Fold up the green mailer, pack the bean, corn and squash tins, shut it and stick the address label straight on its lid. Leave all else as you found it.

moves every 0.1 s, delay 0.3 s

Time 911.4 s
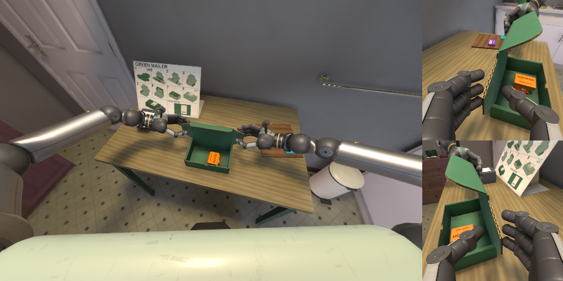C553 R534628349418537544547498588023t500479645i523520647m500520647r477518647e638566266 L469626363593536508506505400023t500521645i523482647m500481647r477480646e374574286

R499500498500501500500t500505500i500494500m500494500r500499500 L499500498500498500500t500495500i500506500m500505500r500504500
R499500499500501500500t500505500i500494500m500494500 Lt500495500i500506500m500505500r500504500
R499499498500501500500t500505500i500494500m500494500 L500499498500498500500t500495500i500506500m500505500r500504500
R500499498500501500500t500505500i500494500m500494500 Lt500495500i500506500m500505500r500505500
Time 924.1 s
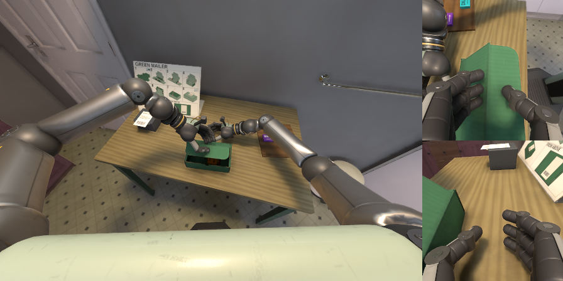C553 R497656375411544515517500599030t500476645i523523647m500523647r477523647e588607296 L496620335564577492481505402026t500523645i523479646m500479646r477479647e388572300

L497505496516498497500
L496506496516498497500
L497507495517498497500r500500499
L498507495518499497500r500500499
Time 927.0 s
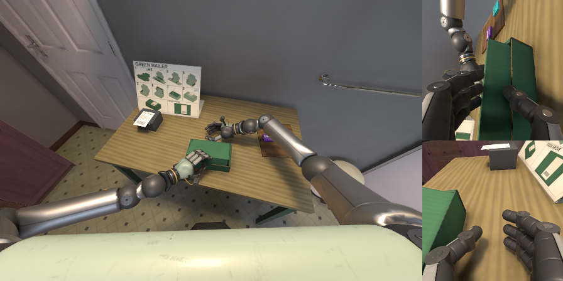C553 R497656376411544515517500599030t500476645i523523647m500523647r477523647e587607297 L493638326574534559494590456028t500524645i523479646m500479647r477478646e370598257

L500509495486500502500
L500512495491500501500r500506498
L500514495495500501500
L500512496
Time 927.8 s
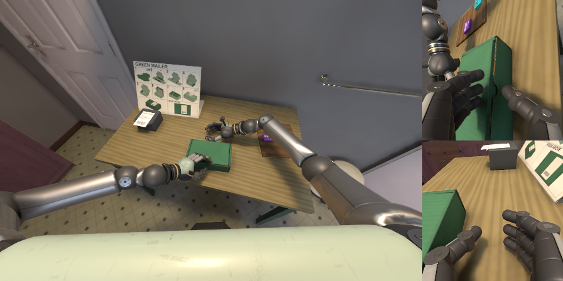C553 R497656375411544515517500599031t500475645i523523647m500523647r477523647e588607296 L493645323571554545490571430026t500523645i523479646m500479646r477478647e370594264

L500500499r500507498
Lr500507498
Rt500501500i500499500m500499500r500499500
R502496501t500505500i500495500m500495500r500496500 L500494499
R504493503r500495500 L499487499r500508498
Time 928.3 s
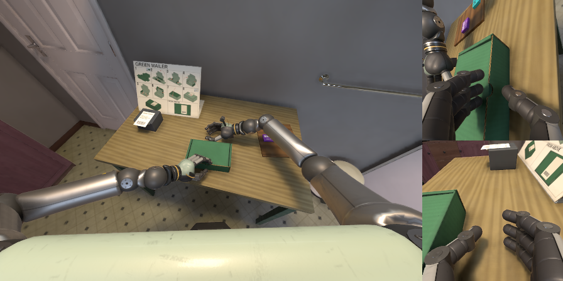C553 R497656376411544515517500599030t500476645i523523647m500523647r477523647e588607296 L493646323571554545490571430026t500523645i523479646m500479646r477478647e371594264

R507489504t500505500i500495500m500495500r500495500 L498480500r500502500
R509486502t500505500i500495500m500495500r500495500 L497477501r500496501
R513482500504494498500t500505500i500495500m500495500r500495500 L489479504504497501500
R517479497509488495500t500505500i500495500m500495500r500495500 L478481508509492503500r500495501
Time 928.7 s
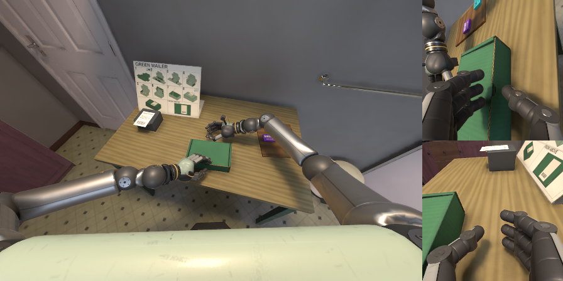C553 R498654377411544515517500599023t500479645i523519647m500519647r477520647e588606297 L492643323571555545490571430026t500523645i523479646m500479646r477485645e370593264

R523473493514482493500t500505500i500495500m500495500r500495500 L462482515512490505500
R529471488517477492500t500505500i500495500m500495500r500495500 L447484522513489505500
R532472486517476491500t500505500i500495500m500495500r500495500e515459517 L436486528513489505500
R532476483517477491500t500505500i500495500m500495500r500495500e519458513 L431487531513489505500
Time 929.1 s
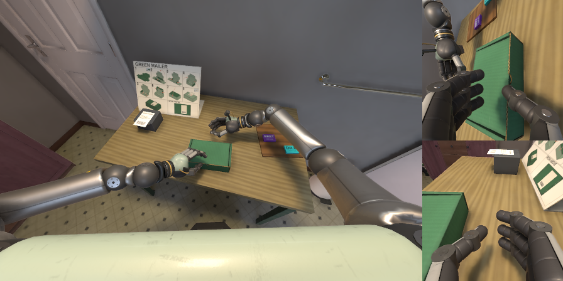C553 R504646376412547509505490599012t500484645i523514647m500514647r477514647e591601300 L485634326566552554493576435026t500523645i523479646m500479646r477480646e366588261

R531481477516477492500t500505500i500494500m500495500r500495500e524458505 L434491530512490504500
R532484470516478492500t500505500i500495500m500495500r500495500e528463498 L438495528512490504500
R531486466515479492500t500502499i500498499m500498499r500499499e528467492 L443499526511491504500
R529488464515479492500t500510495i500495497m500494497r500494497e525473489 L446503523508493503500
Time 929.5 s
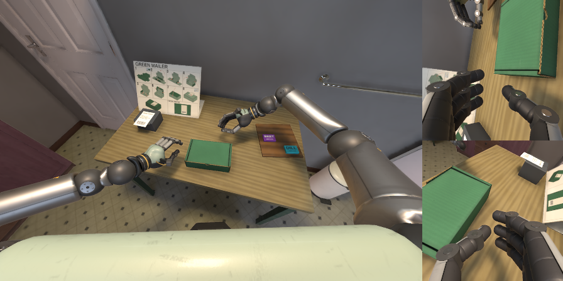C553 R518636370419558493469467589002t500489645i523508647m500509647r477509647e600585305 L457629339552545573496586450026t500523645i523479646m500479646r477479646e358575249

R524491467515479492500t500516491i500491496m500490495r500491496e520474491 L446506523507494503500
R518494473514480493500t500510496i500496499m500493498r500495499e513476495 L448508523506494503500
R510496483510486495500t500501500i500501501m500497499r500502501 L449511523506494502500
Ri500504502 L450513522507494502500
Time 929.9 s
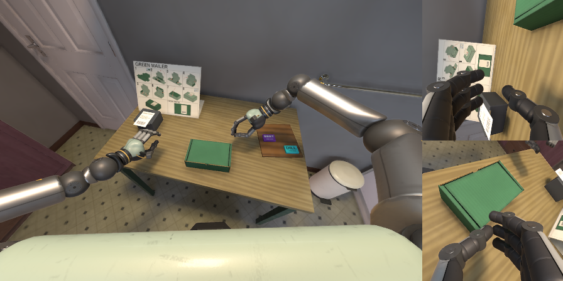C553 R531630356431570484439455565000t500493644i523503645m500507647r477504645e613570301 L432629351541536584497593462026t500523645i523479646m500479646r477479646e355567243

L455513519506494503500
Rt500501499 L461512517506494503500
R501499499 L469511513506495502500
Rt500501499 L477509509506495502500
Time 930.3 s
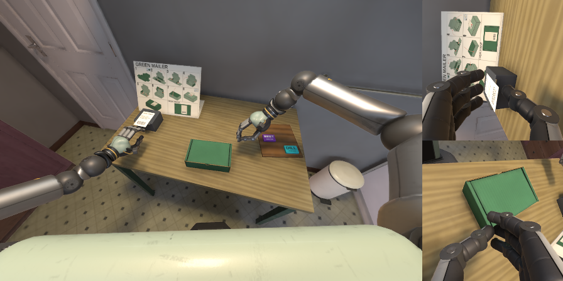C553 R535629350438576482427452548000t500494644i523502646m500508647r477504645e617564299 L407634363531528591496596472026t500523645i523479646m500479646r477479646e355569244

L487505505504496502500
L496502501502498501500
Rm500497499
hold
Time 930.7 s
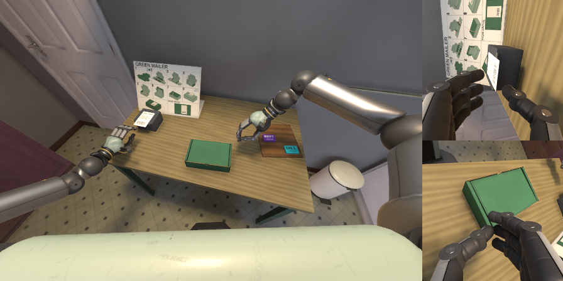C553 R535629350438576482427452548000t500493644i523503646m500508647r477504646e617564299 L397638367525522594495598479026t500523645i523479646m500479646r477479646e357573245

hold
L502503504e502504507
L503508511
Rt500503499m500496499 L504510517
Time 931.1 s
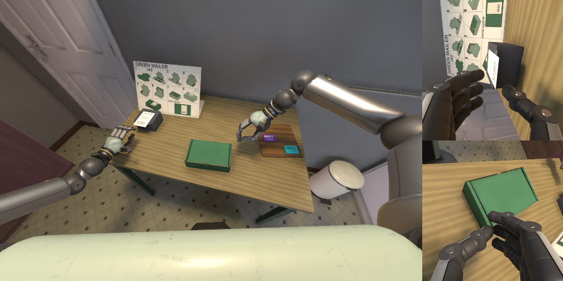C553 R535629350438576482427452549000t500493644i523503646m500508647r477504646e617564299 L396639368524521595495598480026t500523645i523479646m500479646r477479646e357575245

L505511519
L505508519
L505504517
L505501515
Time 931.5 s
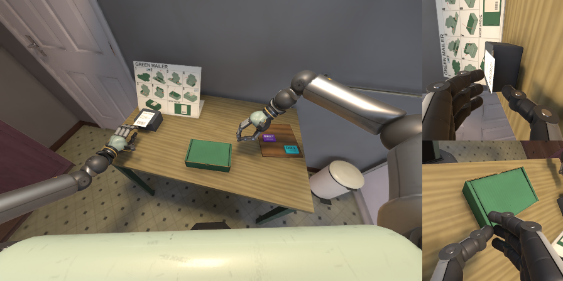C553 R535629350438576482427452549000t500493644i523503646m500507647r477504646e617564299 L397642373524521595495598480026t500523645i523479646m500479646r477479646e359578249

L504500514
L503500511
L503499508
L502500505
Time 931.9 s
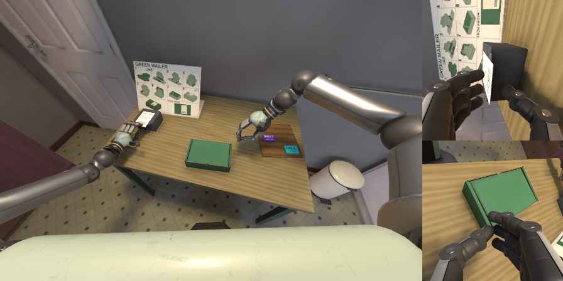C553 R535629350438576482427452549000t500493644i523503646m500507647r477504646e617564299 L399645382524521595495598480026t500523645i523479646m500479646r477479646e363585255

L501499501
hold
hold
Lt500495500i500505500m500505500r500505500
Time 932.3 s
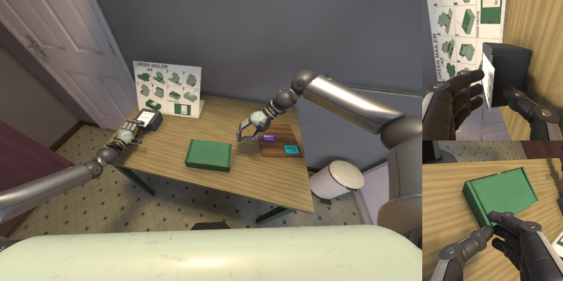C553 R535629350438576482427452549000t500493644i523503646m500507647r477504646e617564299 L400645385524521595495598480026t500523645i523479646m500479646r477479646e364586256

Lt500482497i500508501m500512498r500508501
Lt500482497i500508501
Lt500484497i500508500m500512497r500508500
Rt500502499 Lm500512496
Lt500495498m500510497
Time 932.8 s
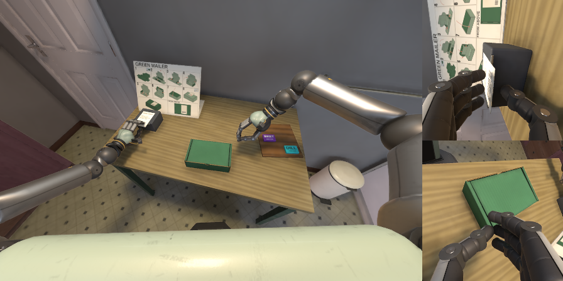C553 R535629350438576482427452549000t500493644i523503646m500507647r477504646e617564299 L400645384524521595495598480012t500515644i523484647m500485646r477484647e364586256

Lt500492497m500512496
Lt500489495i500503499
Lt500487494
Lt500485493r500502500
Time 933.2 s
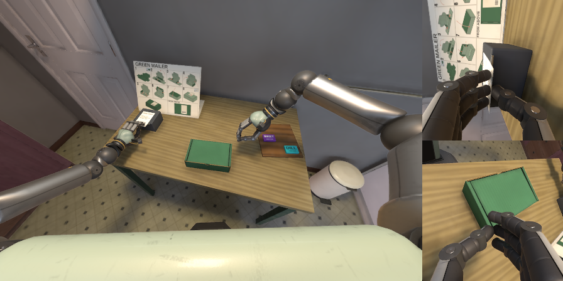C553 R535629350438576482427452549000t500493644i523503646m500507647r477504646e617564299 L400645384524521595495598480000t500507643i523489647m500491645r477489647e364586256

Lt500484492i500503498r500503499
Lt500484491i500504498r500505498
R500500499501499500500
R497501496503496498500 L500497499
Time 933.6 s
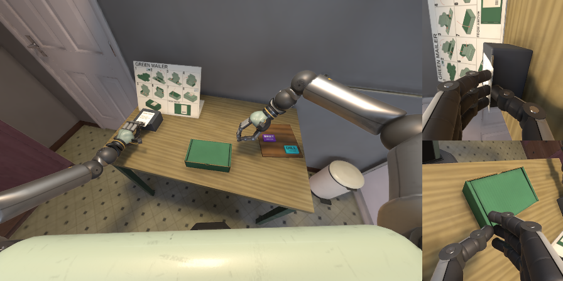C553 R535629350438576482427452549000t500493644i523503646m500507647r477504646e617564299 L400644385524520595495598480000t500504643i523489647m500491645r477489647e364586256

R494501493506492497500 L500493498t500499498i500502500r500502499
R491502491508490496500 L500488497t500499497i500503500r500503499
R490503489508490496500 L499484496t500499496i500504499r500504498
R491503489508490496500 L499479493t500496496i500501500r500502500
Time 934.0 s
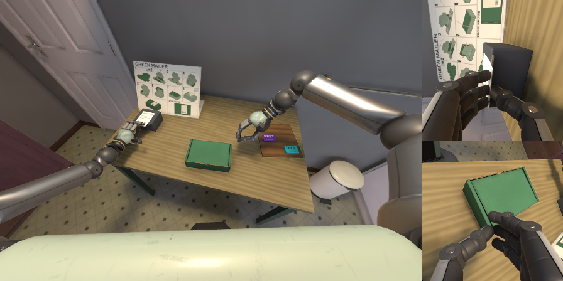C553 R534630349440578481424452544000t500493644i523503646m500507647r477504646e616564300 L400644384524521595495598480000t500503643i523489647m500490645r477489647e363585256

R493502491507491497500 L498475492t500493495i500499500r500499500
R497501495505495498500 L498471487t500490496r500498501
L496468482
L494470473
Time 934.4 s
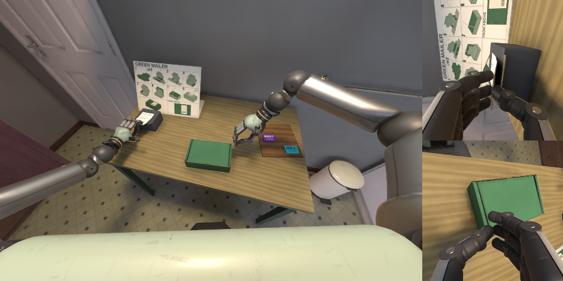C553 R530631345448583482416453526000t500493644i523503646m500507647r477504646e615563302 L399637383524521595495598480000t500507642i523492646m500493644r477492646e360579253

L494474467
L502485469501499500500
L512494476502499500500
L525499480502499500500
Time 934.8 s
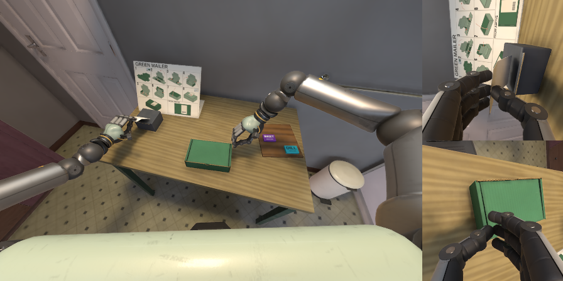C553 R530632345449585483414453522000t500493644i523503646m500507647r477504646e615563301 L397624373523521595495598480000t500505642i523491647m500492645r477491647e355566244

Rm500497499 L536500480502499500500
L547500478502499499500
L556499477502499499500
L563499478502498500500e511537515
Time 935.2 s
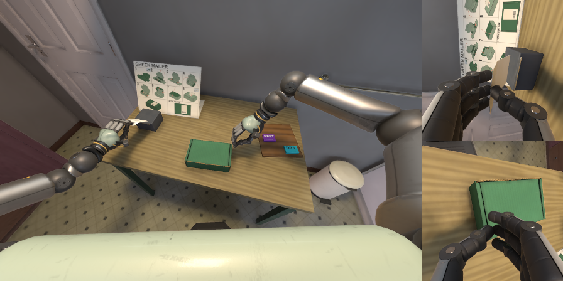C553 R530632345449585483415453522000t500493644i523503646m500507647r477504646e615563302 L402622364522519596495598481000t500505642i523491647m500492645r477491647e354564242

L568500478502499500500e518548519
L572500479503499500500e526560519
L573501479e539570517
L574500479502499500500e551574515
